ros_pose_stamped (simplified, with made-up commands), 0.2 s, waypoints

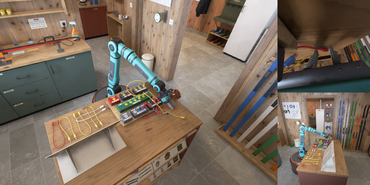R 659 474 17, 58 49 -65, -65 76 0, 37. Base. Camera 1442 -65 979, -71 20 -67, 23 97 4
pose: {position: {x: 0.6587, y: 0.4743, z: 0.0173}, orientation: {x: -0.314, y: 0.853, z: 0.143, w: 0.391}}
gripper: {position: 0.0369}
base: {forward: 0.0000, left: 0.0000, turn_left: 0.000}

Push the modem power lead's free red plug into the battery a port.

pose: {position: {x: 0.6594, y: 0.4742, z: 0.0168}, orientation: {x: -0.314, y: 0.853, z: 0.142, w: 0.391}}
gripper: {position: 0.0045}
base: {forward: 0.0001, left: 0.0001, turn_left: 0.000}
